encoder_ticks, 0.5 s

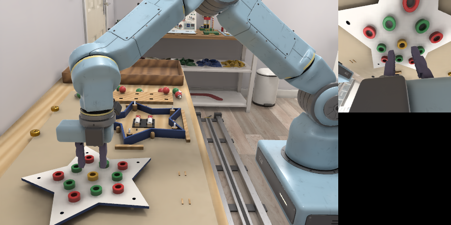R joints 2 47 34 85 -48 67 -68, 612 182 838, 0 0 -100, 100 -1 0, 33. Torso joints 410. Base. Camera 497 737 1181, -4 -92 -38, -100 3 3
2073,2579,2440,3017,1507,2815,1273,33,410,0,0,2048

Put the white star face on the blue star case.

2072,2589,2436,3024,1507,2793,1285,33,410,0,0,2048
